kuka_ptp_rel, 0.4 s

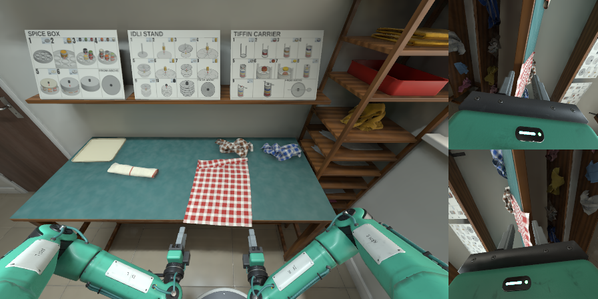R joints 47 25 -130 112 -43 -109 31, 387 -112 795, 98 1 -20, -20 -1 -98, 39. L joints 41 38 -122 114 -52 -100 30, 395 174 794, 98 0 -20, 20 0 98, 39. Torso joints 708. Base. Head 0 42. Camera 137 1 1506, 74 0 -67, 0 -100 0

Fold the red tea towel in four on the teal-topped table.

R: PTP_REL {A1 -1.74, A2 0.67, A3 3.24, A4 -2.06, A5 -0.16, A6 1.92, A7 -0.53}
L: PTP_REL {A1 -0.81, A2 0.25, A3 0.95, A4 -1.18, A5 -1.06, A6 2.48, A7 0.03}
